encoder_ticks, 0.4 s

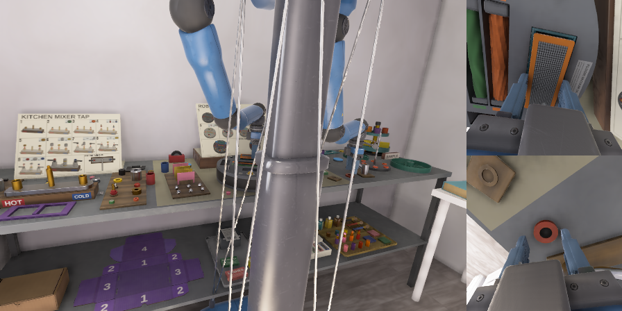R joints 64 16 79 0 -95 -132, 280 -626 39, 0 -1 -100, 93 -38 0, 51. L joints -45 30 67 -1 -97 111, 456 -160 92, 0 1 -100, 91 -42 0, 49. Torso joints 766. Base. Camera -625 334 422, 91 -32 -28, -32 -95 4
2776,2229,2949,2047,971,549,51,1533,2388,2809,2041,944,3307,49,766,0,0,2048

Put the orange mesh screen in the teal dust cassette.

2776,2229,2949,2047,971,549,51,1533,2386,2793,2040,963,3307,43,766,0,0,2048
